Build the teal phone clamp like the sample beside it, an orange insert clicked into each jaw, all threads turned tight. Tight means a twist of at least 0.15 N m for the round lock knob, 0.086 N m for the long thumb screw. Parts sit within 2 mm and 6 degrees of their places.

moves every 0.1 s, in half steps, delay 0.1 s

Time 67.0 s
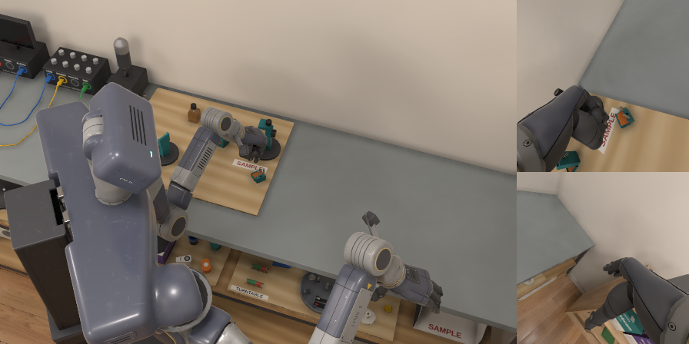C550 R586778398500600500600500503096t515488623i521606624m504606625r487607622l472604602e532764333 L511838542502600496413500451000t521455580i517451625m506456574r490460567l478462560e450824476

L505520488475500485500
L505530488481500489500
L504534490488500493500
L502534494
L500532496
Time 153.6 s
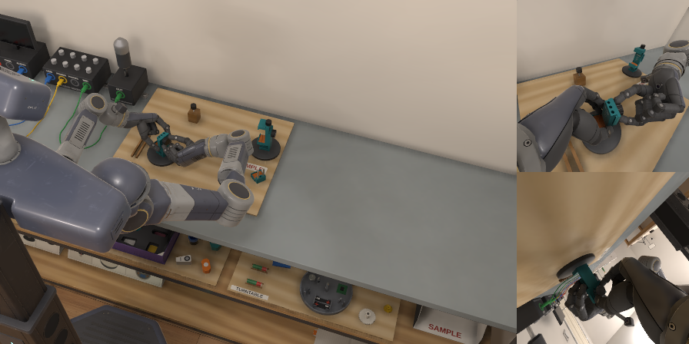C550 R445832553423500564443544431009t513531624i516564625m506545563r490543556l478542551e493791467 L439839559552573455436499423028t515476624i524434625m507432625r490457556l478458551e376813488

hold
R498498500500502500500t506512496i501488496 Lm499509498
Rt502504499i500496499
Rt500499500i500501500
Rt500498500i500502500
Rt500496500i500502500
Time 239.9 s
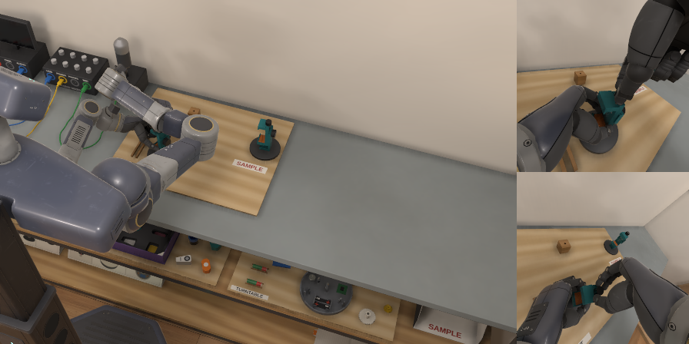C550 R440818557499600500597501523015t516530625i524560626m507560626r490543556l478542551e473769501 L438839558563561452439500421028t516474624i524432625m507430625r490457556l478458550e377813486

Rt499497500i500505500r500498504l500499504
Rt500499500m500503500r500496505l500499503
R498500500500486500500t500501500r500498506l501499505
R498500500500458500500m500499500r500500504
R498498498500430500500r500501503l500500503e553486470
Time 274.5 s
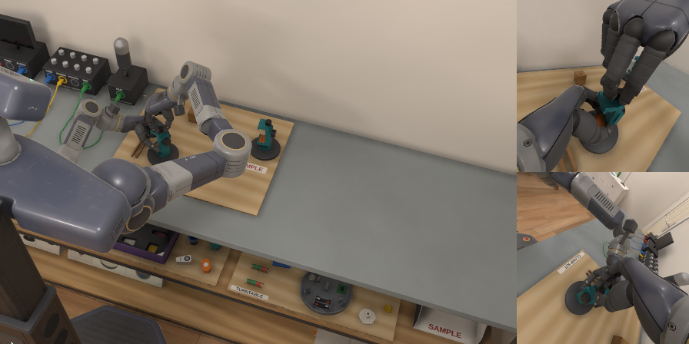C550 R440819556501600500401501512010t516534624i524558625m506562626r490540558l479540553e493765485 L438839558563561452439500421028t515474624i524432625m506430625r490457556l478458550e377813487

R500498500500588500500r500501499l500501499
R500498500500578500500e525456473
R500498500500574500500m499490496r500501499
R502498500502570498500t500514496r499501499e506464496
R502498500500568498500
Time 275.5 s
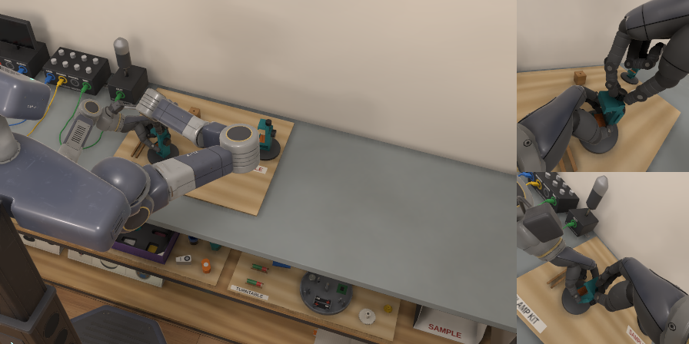C550 R440819556499600499513501599010t516535625i524558625m506562626r490542556l478542551e499754480 L438839558563561452439500421028t516474624i524432625m506430625r490457556l478458550e377812487

R502498500500602498500
R502498500500602498500e427518567
R502498498498600498500
R502498496498592498500e428520549
R502498494500578498500e438510539
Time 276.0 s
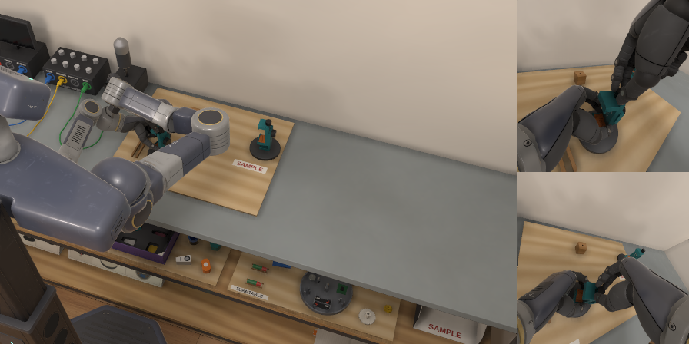C550 R440819557499600500584501554010t516534625i524557625m506561626r490542556l478542551e481759497 L438839558563561452439500421028t516474624i524432625m506430625r490457556l478458550e377812487

R502498494500556498500e459498524
R502498494498526500500
R502498494498506500500
hold
hold
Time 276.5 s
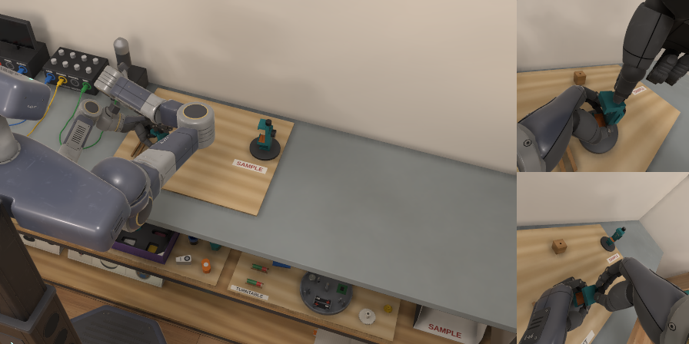C550 R440819557500600500599500514010t516534625i524558625m506561626r490542556l478542551e472760503 L438839558563561452439500421028t516474624i524432625m506430625r490457556l478458550e377813486

Rt499508497i499496499m500495498
Rt500501500i500499500m500499500
Rt500499500i500501500m500501500
Rt500498500i500503500m500503500
Rt499497500i500504500m500504500
Rt499495500i500506500m500506500r500499502l500499501
Rt498495499i500506500m500503500r500499504l500499504
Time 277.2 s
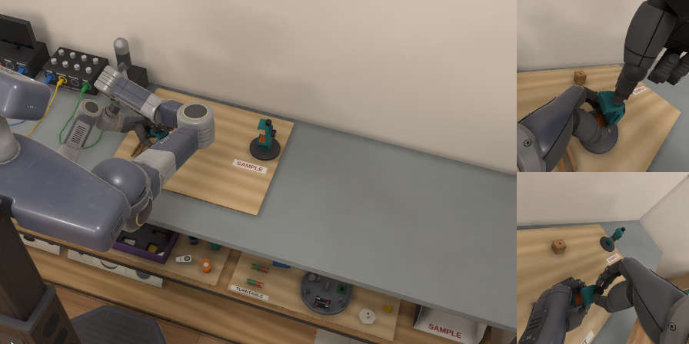C550 R440819556500600500599500514018t517530625i524561625m506564626r490542556l478542551e472760503 L438839558563561452439500421028t516474624i524432625m506430625r490457556l478458550e377813486

Rt499498499i500503500l500499503
R498500500m500500499r500499506l501499505
Rt500501500
R498500500500488500500r500499505l500500503
R498500498500462500500r500500502l500500502
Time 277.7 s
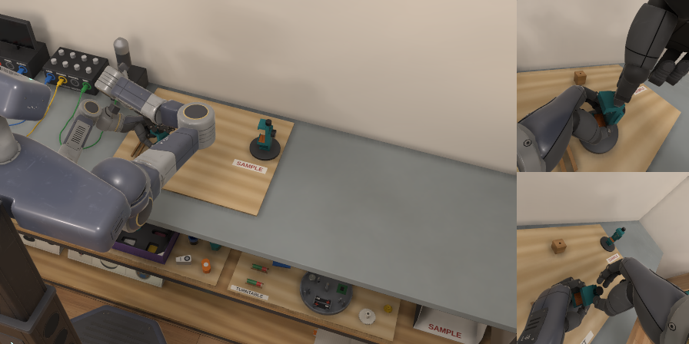C550 R440819556500600500599500515025t515527624i524566625m506567625r490540563l478540557e472760503 L438839558563561452439500421028t516474624i524432625m506430625r490457556l478458550e377813486

R500498498502436500500r500500502e549480474
R500498498502414500500
R500498498500404500500e574478447
R500500498500402500500l501499501
R498500500500400500500e569484433
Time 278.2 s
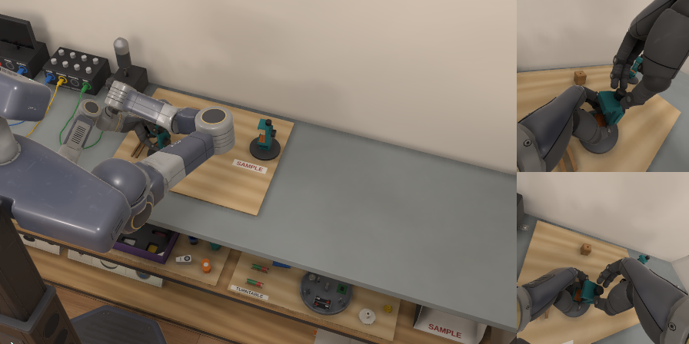C550 R440819556500600500576500565024t515527624i524566625m506567625r490540566l478540559e486756494 L438839558563561452439500421028t516474624i524432625m506430625r490457556l478458550e377813487

R498500498500400502500
R498498498500406502500e547486440 Le500500502
R498498500500418500500e532478459
R500498502500428500500e517476473 Le500500504
R500498502500434502500
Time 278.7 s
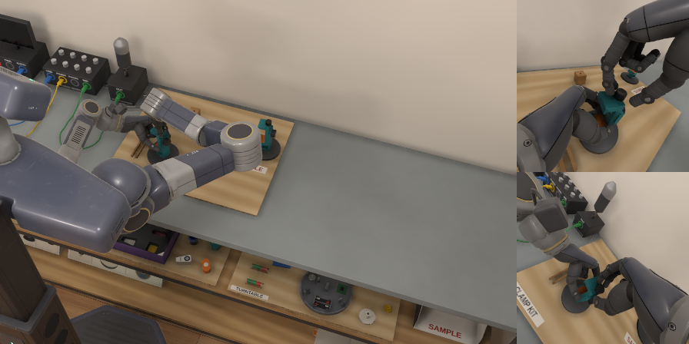C550 R440819556500600499487501599024t515527624i524566625m506567625r490540566l479539560e500751478 L438839558563561452439500421028t516474624i524432625m506430625r490457556l478458550e377813487

R498496502502436502500
R498498500502436500500
R500500498500434500500
R498500498500428500500e484576511
R496500500500416500500
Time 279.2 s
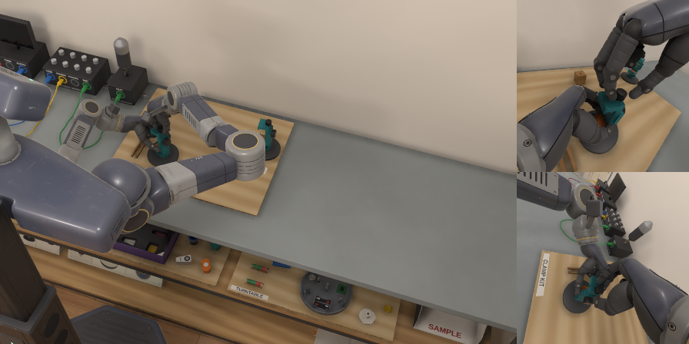C550 R440819556500600499432500573024t515527624i524566625m506567625r490540566l479539560e502757475 L438839558563561452439500421028t516474624i524432625m506430625r490457556l478458550e377813487

R496500498500404500500
R498498498500400500500
R498500498500400500500
R496500498500412500500
R496498498502430498500e439474559
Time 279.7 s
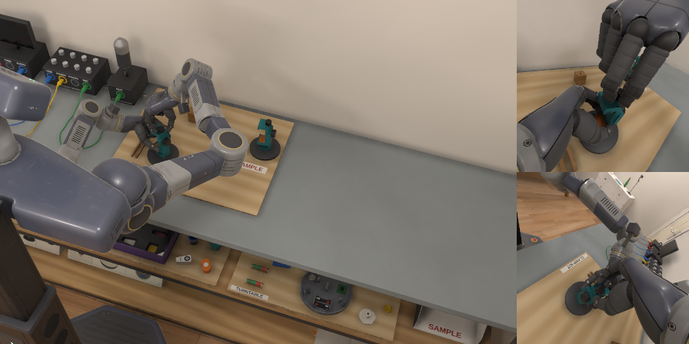C550 R440819556499600499400499503024t515527624i524566625m506567625r490540566l479539560e489767489 L438839558563561452439500421028t516474624i524432625m506430625r490457556l478458550e377813487

R500496498502458498500
hold
R500500498
hold
hold
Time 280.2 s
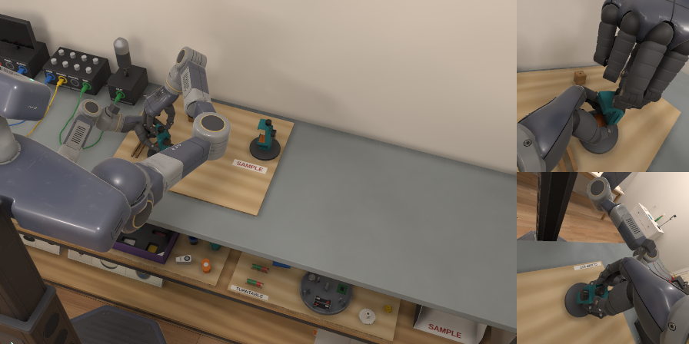C550 R440819556500600500408500460024t515527624i524566625m506567625r490540566l479539560e480763497 L438839558563561452439500421028t516474624i524432625m506430625r490457556l478458550e377813486

hold
Rt500504500i500497500m500497500
Rt500505500i500495500m500496500
Rt500505500i500495500m500496500
R498500500t499505500i500495500m500496500
Rt499505500i500495500m500496500
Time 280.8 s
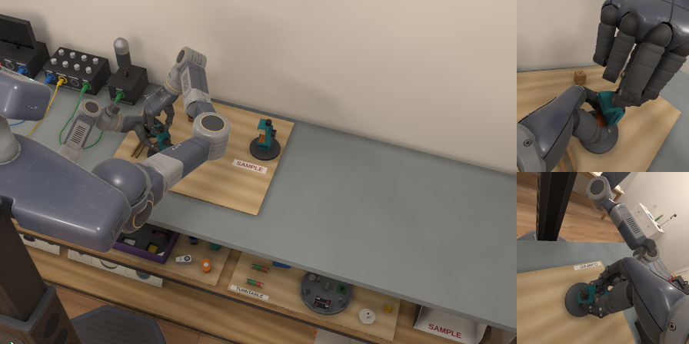C550 R440819556500600500408500460015t516532625i524561625m506563625r490540566l479539560e480763497 L438839558563561452439500421028t516474624i524432625m506430625r490457556l478458550e377813486

Rt500499500i500494500m500495500
Rt500505498i499498499m500499499r500500499
Rt501512496i498497498m500497498r500500497l500500498
Rt501517494i498495497m500495497l501500497
Rt501510497i499496498m500496498r500500497
R498498498500502500500r500500497l501501497
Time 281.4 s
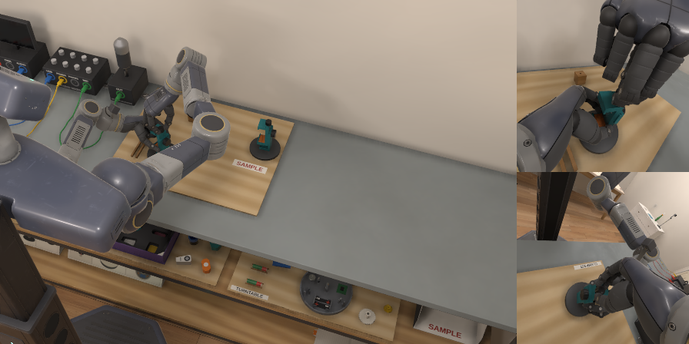C550 R440819557500600500408500460011t515534624i524559625m506561625r490540564l479539558e480763497 L438839558563561452439500421028t516474624i524432625m506430625r490457556l478458550e377813487

R496498498500526500500i499495499r500500497e523500483
R496498498500554500500r500500497l500500498
R500498498500578500500t500510497r500500497l500500498
R500498498500594500500e567508431
R498498498500598500500i499495498r500501498l500501498 Lt499480494m499511496
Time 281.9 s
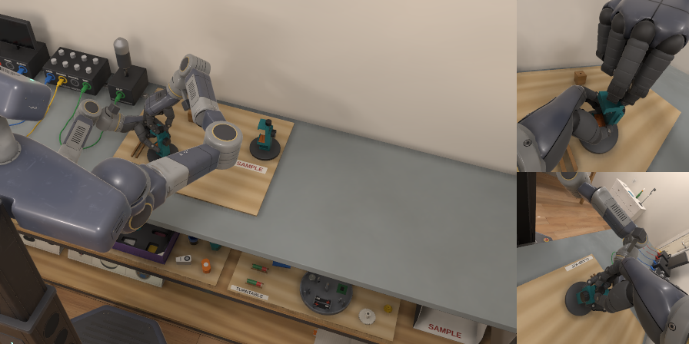C550 R440819557500600500400500497011t515534624i524559626m506561625r490540560l479539554e490765489 L438839558563561452439500421028t516474624i524432625m506430625r490457556l478458550e377813487

R498498500500598500500t501511497i499494498m499495498r500501498l500501498e549472442
R500498500500588500500t502513496i499493498m499494498e534448462
R500498500502574500500r500501499l500501499
R500498500502568500500i498493497m500493497
R500498500500564500500t501512496r500501499l500501499e494426510
